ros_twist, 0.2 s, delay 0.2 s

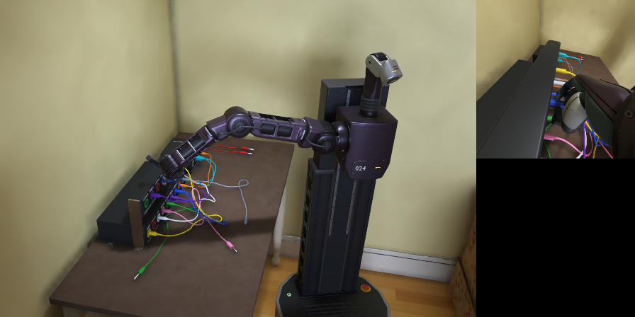R -22 -716 158, -27 -42 -87, -84 54 0, 0, tips 8 32 88, 15 50 92, 6 38 53, -8 36 47, -18 35 43. Base. Camera 1440 -631 1054, -87 11 -48, 12 99 1

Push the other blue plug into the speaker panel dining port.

twist: {linear: {x: 0.011, y: 0.014, z: -0.002}, angular: {x: 0.03, y: -0.01, z: -0.05}}
gripper: {position: 0.000}
thumb: {thumb_x: 0.000, thumb_y: 0.000, thumb_z: 0.000}
index: {index_x: 0.000, index_y: 0.000, index_z: 0.000}
middle: {middle_x: 0.000, middle_y: 0.000, middle_z: 0.000}
ring: {ring_x: 0.000, ring_y: 0.000, ring_z: 0.000}
little: {little_x: 0.000, little_y: 0.000, little_z: 0.000}
cmd_vel: {linear: {x: 0.000, y: 0.000}, angular: {z: 0.00}}
